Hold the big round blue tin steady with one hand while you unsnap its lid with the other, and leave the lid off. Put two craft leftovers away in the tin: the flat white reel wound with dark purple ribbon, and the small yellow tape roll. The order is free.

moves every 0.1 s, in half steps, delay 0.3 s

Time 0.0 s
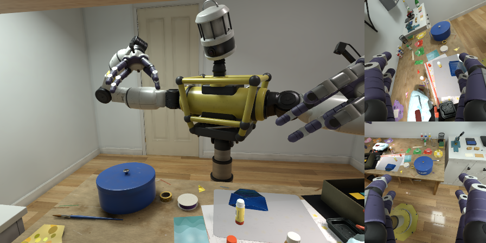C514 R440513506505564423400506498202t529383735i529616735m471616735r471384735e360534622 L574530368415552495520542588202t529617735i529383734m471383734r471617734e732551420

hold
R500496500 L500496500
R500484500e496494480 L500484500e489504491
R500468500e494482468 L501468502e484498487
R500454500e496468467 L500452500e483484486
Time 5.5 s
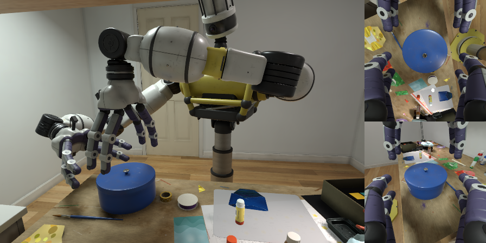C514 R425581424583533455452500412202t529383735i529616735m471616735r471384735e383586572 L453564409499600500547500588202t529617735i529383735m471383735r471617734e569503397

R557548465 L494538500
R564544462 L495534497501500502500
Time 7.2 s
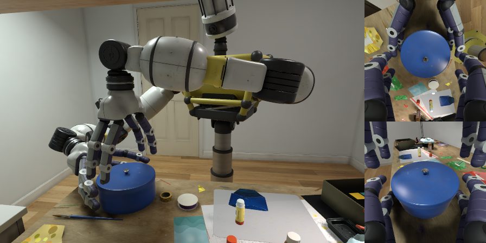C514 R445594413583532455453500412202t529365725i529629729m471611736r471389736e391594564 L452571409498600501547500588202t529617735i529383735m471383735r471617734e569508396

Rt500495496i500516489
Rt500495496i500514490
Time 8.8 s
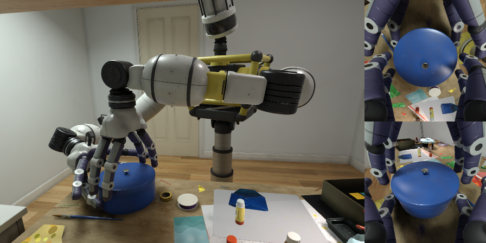C514 R445594413583532455453500412202t529341708i529664706m471604738r471396738e391594564 L452585409498600501547500588202t529617735i529383735m471383735r471617734e570515395

L500500500t500488500i500512500m500512500r500488500
Lt500489500i500512500m500512500r500488500
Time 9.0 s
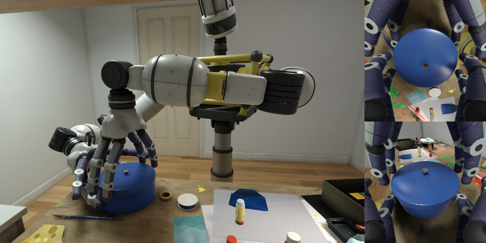C514 R445594413583532455453500412202t529341708i529664706m471604738r471396738e391594564 L452585409498600501547500588202t529617735i529383735m471383735r471617734e570515395

Lt500496500i500501500m500511500r500489500
Lt500492504i500517505m500514504r500486504
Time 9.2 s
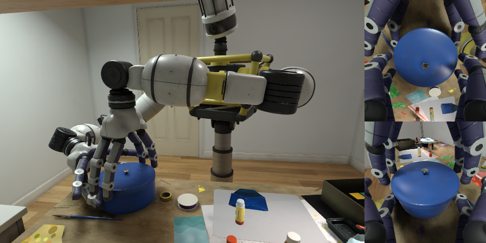C514 R445594413583532455453500412202t529341708i529664706m471604738r471396738e391594564 L452585409499600501547500588199t529613735i529388735m471388735r471612735e570515395

Lt500478506i500538507m500533507r500467507
Lt500466506i500555506m500551506r500450506
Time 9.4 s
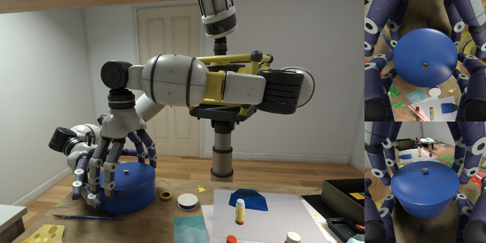C514 R445594413583532455453500412202t529341708i529664706m471604738r471396738e391594564 L452585409499600501547500588192t529609734i529391734m471394734r471606734e570515396

R500502500 L500500500
L500496500
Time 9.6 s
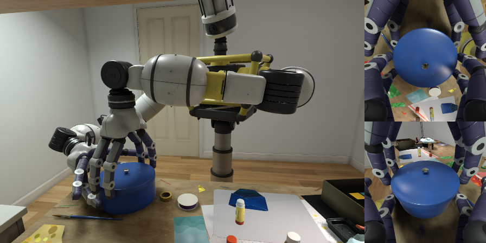C514 R445594413583532455453500412202t529341708i529664706m471604738r471396738e391594564 L452585409499600501547500588191t530609735i529392735m471395735r471605735e570515396

R500504500 L500494500
L500492500
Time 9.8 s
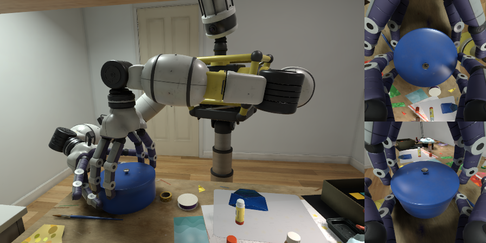C514 R445594413583532455453500412202t529341708i529664706m471604738r471396738e391594564 L452585409499600501547500588189t530608736i529393735m471396736r471604736e570515396

L500490500
L500486500
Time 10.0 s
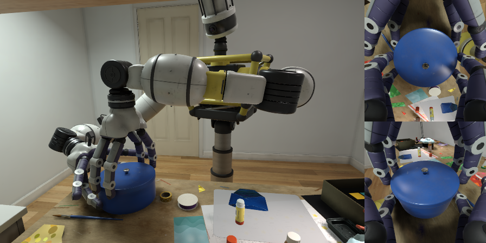C514 R445594413583532455453500412202t529341708i529664706m471604738r471396738e391594564 L452585409499600501547500588189t530608736i529393735m471396736r471604736e570515396

L500482500
L500478500
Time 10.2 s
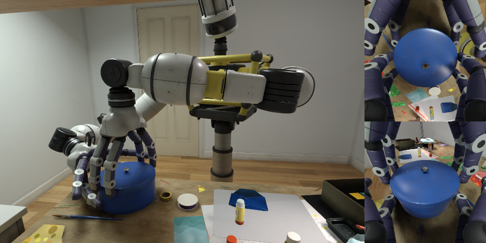C514 R445594413583532455453500412202t529341708i529664706m471603738r471396738e391594564 L452584409499600501547500588189t530608736i529393735m471396736r471604736e570514396

L500472500
L500470500
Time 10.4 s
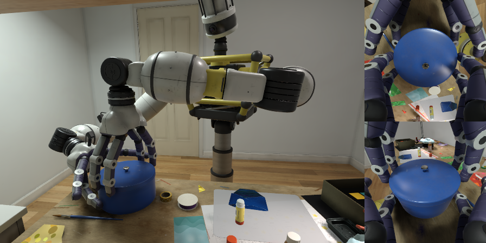C514 R445594413583532455453500412202t529341708i529664706m471604738r471396738e391594564 L452582409499600501547500588189t530608736i529393735m471396736r471604736e570513396

L500480500
hold
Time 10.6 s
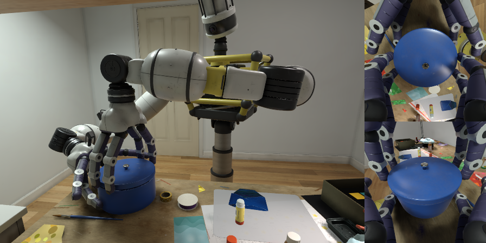C514 R445594413583532455453500412202t529341708i529664706m471603738r471396738e391594564 L452580409499600501547500588189t530608736i529393735m471396736r471604736e570512396

hold
hold
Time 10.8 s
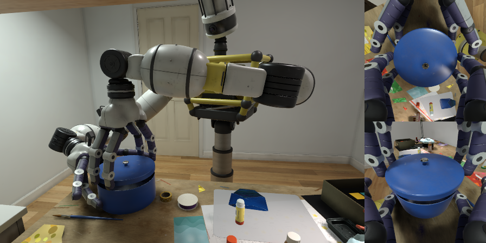C514 R445594413583532455453500412202t529341708i529664706m471604738r471396738e391594564 L452577409499600500547500588189t530608736i529393735m471396736r471604736e569511396

Rm500492502r500509502 L525494492
Rm500497501r500503501 L556488482
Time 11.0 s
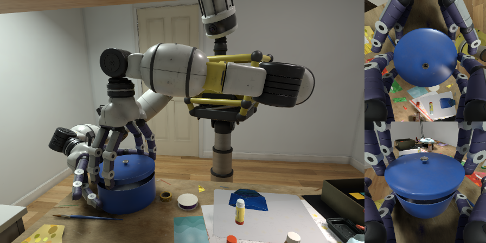C514 R445594413583532455453500412202t529341708i529664706m471603738r471396738e391594564 L452577409499600501547500588189t530608736i529393735m471396736r471604736e569510396

Rm500501500r500499500 L589488478
R498500501 L604492481
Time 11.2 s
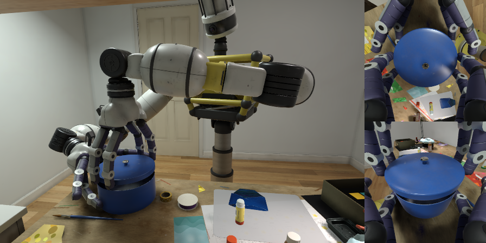C514 R445594413583532455453500412202t529341708i529664706m471604738r471396738e391594564 L452577409499600501547500588189t530608736i529393735m471396736r471604736e569510396

R484490508 L615496485
R470476517 L616498486
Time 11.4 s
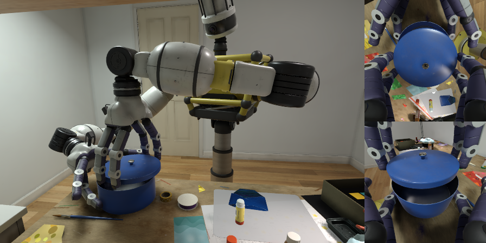C514 R445594413583532455453500412202t529341708i529664706m471604738r471396738e391594564 L460575407498600500547501588189t530608736i529393735m471396736r471604736e574510393

R454458526504498507500t500504504i500495504m500503500r500497500 L614500490
R443444532510498515500t500521516i500477517m500508499r500493499 L617500491
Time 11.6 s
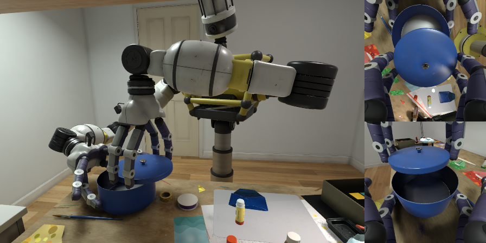C514 R444594413583533455453500412202t529341708i529664706m471605738r471395738e391594564 L471575405497600499547502588189t530608736i529393735m471396736r471604736e585510388

R447426527512498521500t500529520i500467522m500509498r500492498 L616500489
R451418525515498527500t500528517i500467519m500507497r500493497 L616500489
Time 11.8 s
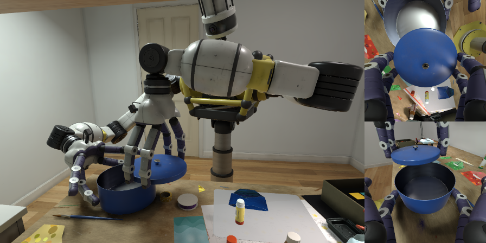C514 R440591415583533455452500412202t529341708i529664706m471605738r471395738e390593566 L483574404497600499547503588189t530608736i529393735m471396736r471604736e597511383

R460412521516498528500t500519510i500477512m500504498r500495498 L618500488
R467414517513498525500t500511505i500486506 L616500489
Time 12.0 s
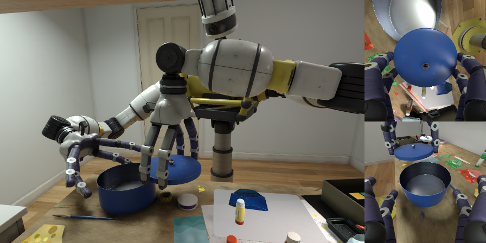C514 R434585419581540456452500412202t529355719i529650717m471611737r471390737e385587567 L495574403496600499547503588189t530608736i529393735m471396736r471604736e609512380

R475430513511498519500t500507503 L614500490
R482446510509498514500i500496502m500501500 L617500491
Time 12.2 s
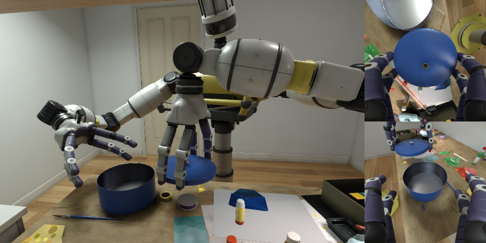C514 R429576421576550459452500412202t529373730i529628729m471614736r471386735e380579566 L507575402496600499547502588189t530608736i529393735m471396736r471604736e620513378

R494472505 L614500490
Ri500498501 L614500490
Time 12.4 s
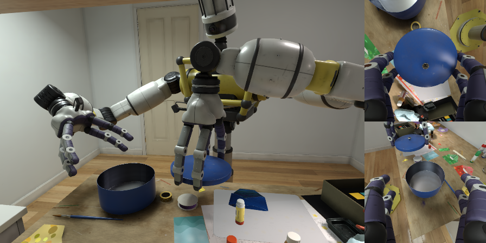C514 R425568423572558461452500412202t529380733i529620733m471616735r471384735e376570564 L519575401497600499547502588189t530608736i529393735m471396736r471604736e632514377

L616500489
R502498499 L616500489e611496524
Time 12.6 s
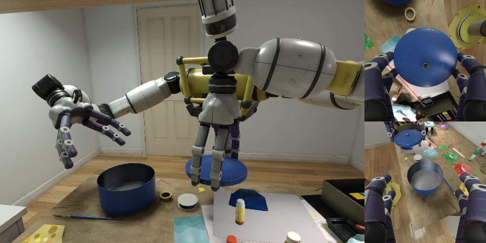C514 R424563424569562462452500412202t529383734i529619734m471616735r471384735e374564562 L532574400497600499547502588189t530608736i529393735m471396736r471604736e644515377

L617508491
L610520491
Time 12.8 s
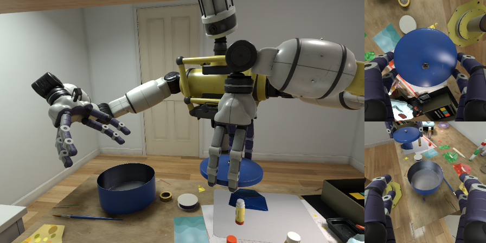C514 R424563424569562463453500412202t529383734i529618734m471617735r471384735e374563561 L543575399497600500547502588189t530608736i529393735m471396736r471604736e656516378

L594548491
L572570492
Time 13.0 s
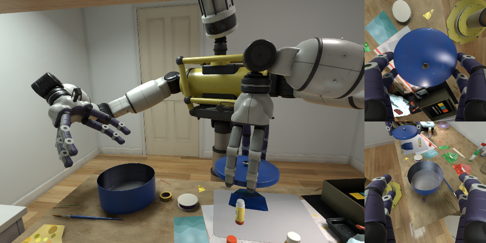C514 R424563424570562463453500412202t529383734i529617735m471617735r471384735e374563561 L556575398497600500547502588189t530608736i529393735m471396736r471604736e669516381

L543574495
L520568499
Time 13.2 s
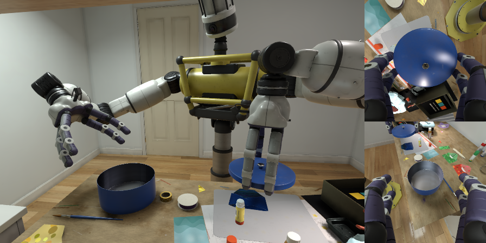C514 R424563424569562463453500412202t529383734i529617735m471617735r471384735e374562561 L567578397497600500548502588189t530608736i529393735m471396736r471604736e682517385

L507556499
L503546500e504510502
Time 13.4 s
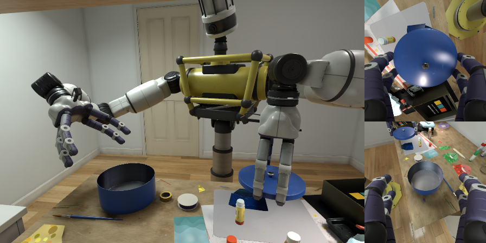C514 R424563424570562463453500412202t529383734i529617735m471617735r471384735e374562561 L574586396498600500547501588189t530608736i529393735m471396736r471604736e691520389

L500532500
L500524503
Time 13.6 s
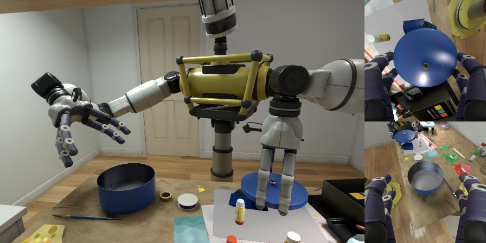C514 R424563424570562463453500412202t529383734i529617735m471617735r471384735e374562561 L575593396498600501547500588189t530608736i529393735m471396736r471604736e693523391

L498518501
L500516500
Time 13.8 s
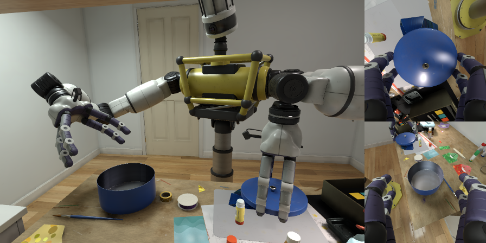C514 R424563424570562463453500412202t529383734i529617735m471617735r471384735e374562561 L575597396499600501547500588189t530608736i529393735m471396736r471604736e694524391

hold
hold
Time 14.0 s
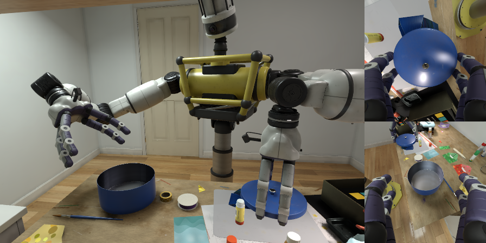C514 R424563424570562463453501412202t529383734i529617735m471617735r471384735e374563561 L575600396499600501547500588189t530608736i529393735m471396736r471604736e694525391

L500498500t499467505i501554505m501549504r501451504
Li501554505m501548504r501451504
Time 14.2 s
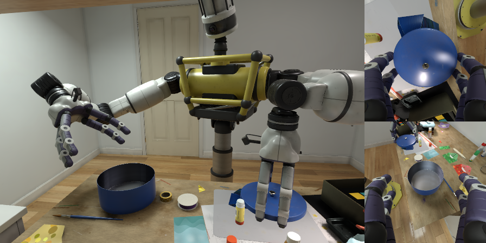C514 R424563424570562463453501412202t529383734i529617735m471617735r471384735e374562561 L575601396499600501547500588189t530608736i529393735m471396736r471604736e694526391

R503502497t500506500i500494500m500494500r500506500 Lt499476505i501540506m501536505r501463505
R525502492502498506500t500512500i500488500m500488500r500512500 L500500500t500492502i500513503m500512503r500488503
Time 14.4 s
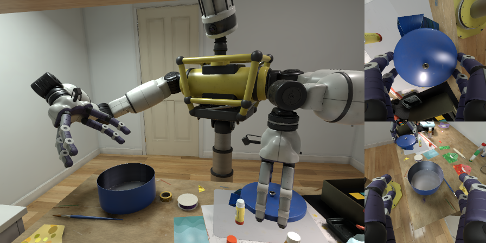C514 R424563424570562463453500412202t529383734i529617735m471617735r471384735e374562561 L575601396499600501547500588189t530608736i529393735m471396736r471604736e694526391

R552502485505496512500t500512500i500489500r500511500 Lt500501500i500499500m500499500r500501500
R583502475505492519500t500509500i500489500m500490499r500510499 Lt500503500i500497500m500497500r500503500
R599506469508492522500t500506500i500489500m500490500r500510500 L500496500t500504500i500496500m500495500r500504500
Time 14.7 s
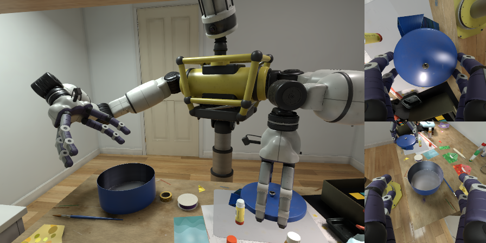C514 R424563424570562463453500412202t529385735i529615735m471615735r471386735e374563561 L575601396499600501547500588189t530608736i529393735m471396736r471604736e694526391

R607508465509490524500t500505500i500489500m500489500r500511500 L497476500t500507500i500493500m500490500r500509500
R607510465509490524500t500506500i500489500m500489500r500511500 L494452502500500503500t500506499i500494500m500491499r500508499
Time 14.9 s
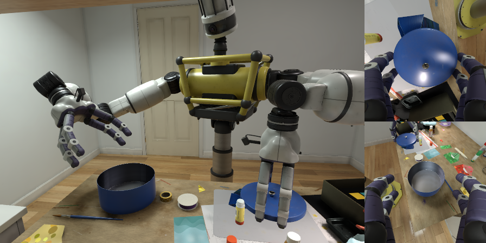C514 R429563423568565465454500411186t529394735i529606735m471605735r471395735e375561558 L575602396499600501547500588192t530609735i529392735m471395736r471606736e694526391

R605510467509490524500t500507500i500489500m500489500r500511500 L481428505502498509500t500503499
R605512467506490523500t500508500i500489500m500489500r500511500 L468412509506496516500
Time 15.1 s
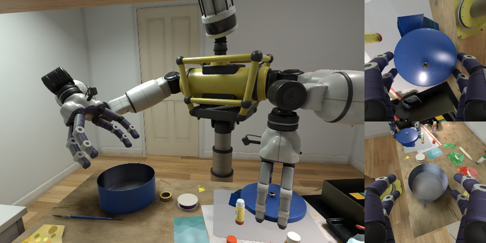C514 R439564420564571469457499410175t529399735i529599735m471599735r471401735e377559550 L575601396499600501547500588197t530612735i529389735m471392736r471608736e694526391

R605516467506490523500t500508500i500489500m500489500r500511500 L460414508511494525500r500501500
R605524467508492522500t500508500i500489500m500489500r500511500 L454426510513490531500e531486516
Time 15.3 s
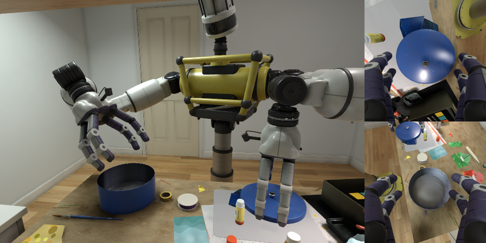C514 R450566416558577474461499408164t529403735i529592735m471592735r471408735e380555540 L575597396498600501547500588202t530617735i529384735m471385735r471615735e693524391

R601532468509492524500t500509500i500489500m500489500r500511500 L454438510515490534500t500499500e542486522
R593542471506492523500t500509500i500488500m500489500r500512500 L454444510514490535500e545498525
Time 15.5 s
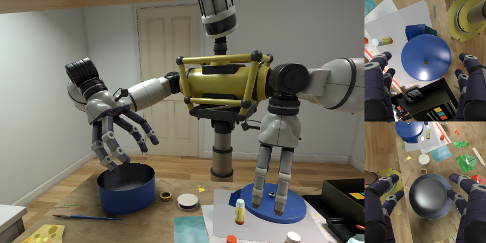C514 R461567413552583479464499407152t529408735i529585735m471585735r471415735e385551531 L571587397493600502546501589202t530617734i529383735m471384735r471616735e693522390

R576544478505492519500t500510500i500488500m500489500r500512500 L452444511514490538500e543504527
R551546486504494515500t500510500i500488500m500488500r500512500 L452452514515490537500e546508527
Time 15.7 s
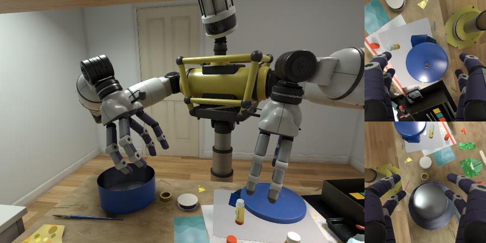C514 R472570409546587484467499405140t529413735i529578735m471578735r471422735e391548521 L566579399483598506543502590202t530618734i529383735m471383735r471617735e696520392

R522528492t500510500i500488500m500488500r500512500 L445452512514490538500
R506506498t500509500i500488500m500488500r500512500 L443452513514490538500
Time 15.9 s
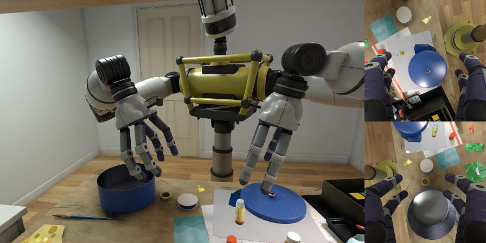C514 R482574406539591488471500404126t529419735i529571735m471572735r471429735e398544512 L560573400472595510539502592202t530617734i529383735m471383735r471617735e699519393

R500500503497500500500t500511500i500488500m500488500r500512500 L442452518514490538500
R497502500t500512500i500488500m500488500r500512500 L441454513514490535500
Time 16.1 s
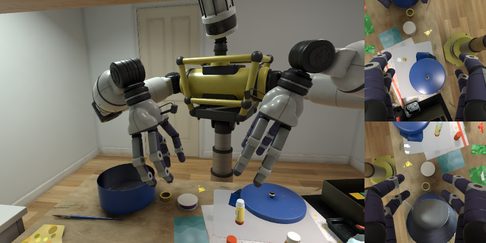C514 R488580405533594492473501404112t529426735i529563735m471565735r471437735e404544507 L555568402460591513536502593202t530617734i529383735m471383735r471617735e703520396

Rt500512500i500495500m500495500r500505500 L445458512512492529500
Rt500512500i500495500m500494500r500505500 L455464512508494525500
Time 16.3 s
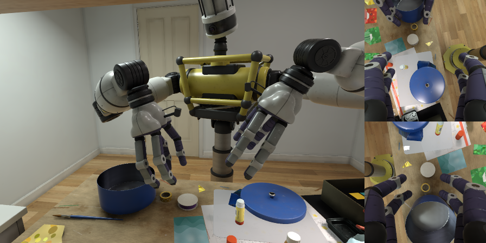C514 R489581405532594491473500404099t529432735i529556735m471557735r471444735e404544506 L548562404449584516532502595202t530617734i529383735m471383735r471617735e705521397

Rt500512500 L474478506
Rt500506498i500487497m500487497r500513497 L493494501
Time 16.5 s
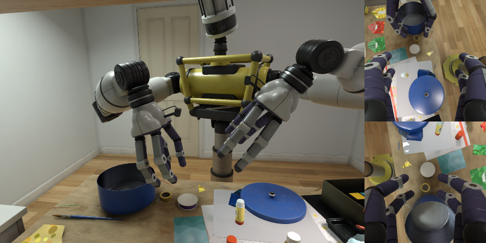C514 R489581405532594491473500404084t529440735i529549735m471550735r471451735e404544506 L541557405439577517528501596202t530617734i529383735m471383735r471617735e707522398

Rt500504500i500499500m500499500r500501500 L500500500501500504500
Rt500502500 L500502500
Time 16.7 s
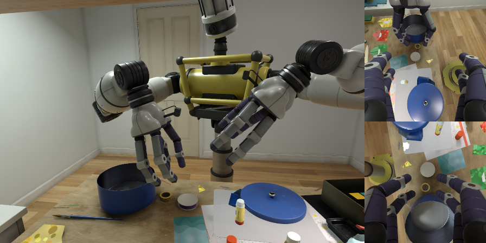C514 R488581405532594491473500404073t529448735i529546735m471547735r471454735e404544506 L536552406433572518526500597202t530617734i529383735m471383735r471617735e706523398

R502504499i500505501
R506520498
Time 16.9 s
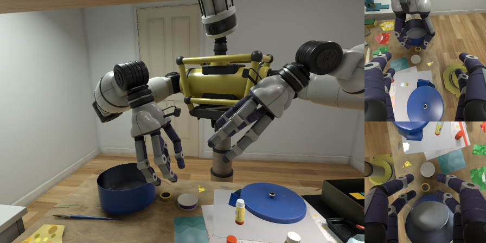C514 R488581405532594491473500404062t529454734i529542734m471542734r471458734e404544507 L535551407431570518526501597202t530617734i529383735m471383735r471617735e707523398

R509542498
R510560497
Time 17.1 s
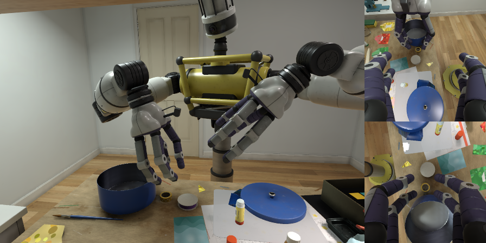C514 R488581405532594491473500404061t529455734i529542734m471542734r471458734e404544507 L535551407430569518526501597202t530617734i529383735m471383735r471617735e707523399

R510568497
R506556498499500498500
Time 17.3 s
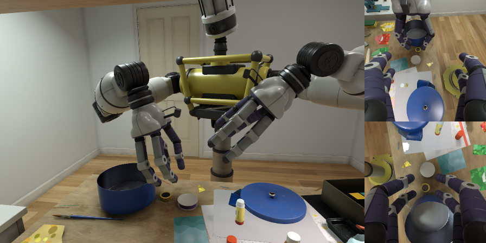C514 R489582404532594491473500404062t529456734i529543735m471544735r471457735e404545507 L535551407430569518526501597202t530617734i529383735m471383735r471617735e708523399

R503542500
R498528501
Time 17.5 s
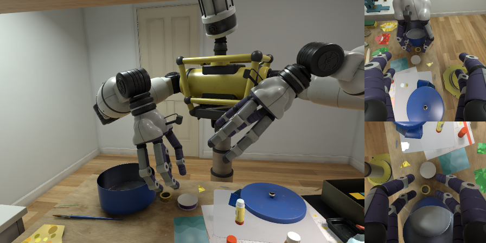C514 R490589404532594491474500404062t529456734i529543734m471544735r471457735e405548507 L535552407430569518526501597202t530617734i529383735m471383735r471617735e708523399

R500520500
hold
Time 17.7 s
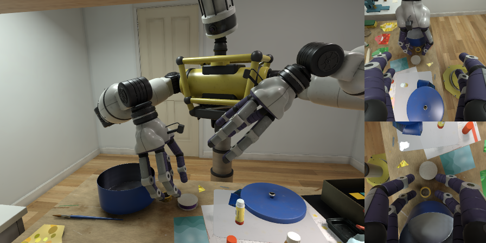C514 R491595404533594491474500404062t529456734i529544734m471544735r471457735e405551508 L535552407430569518526501597202t530617734i529383735m471383735r471617735e708523399

hold
Rt500506500i500494500m500494500r500506500
